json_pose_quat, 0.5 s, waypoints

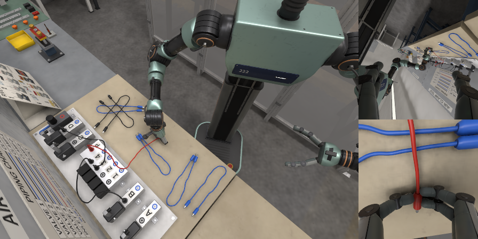R 283 -388 818, -7 2 -100, -62 -78 3, 8, tips 0 -14 128, 12 10 129, -12 11 130. L 301 188 1063, -23 -91 -35, 93 -10 -36, 126, tips 0 75 145, 12 -74 147, -12 -74 147. Base. Camera 706 -206 1780, -50 -10 -86, -22 97 2
{"right": {"position": [0.283, -0.388, 0.818], "rotation": [0.000, 0.943, -0.330, -0.037], "gripper": 0.008, "thumb": [0.000, -0.014, 0.128], "index": [0.012, 0.010, 0.129], "middle": [-0.012, 0.011, 0.130]}, "left": {"position": [0.301, 0.188, 1.063], "rotation": [0.255, 0.536, 0.621, -0.512], "gripper": 0.126, "thumb": [0.000, 0.075, 0.145], "index": [0.012, -0.074, 0.147], "middle": [-0.012, -0.074, 0.147]}, "base": [0.000, 0.000, 0.000]}

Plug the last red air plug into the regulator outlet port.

{"right": {"position": [0.282, -0.387, 0.817], "gripper": 0.000, "thumb": [0.000, 0.003, 0.117], "index": [0.012, -0.003, 0.122], "middle": [-0.012, -0.005, 0.121]}, "left": {"position": [0.302, 0.188, 1.063]}}
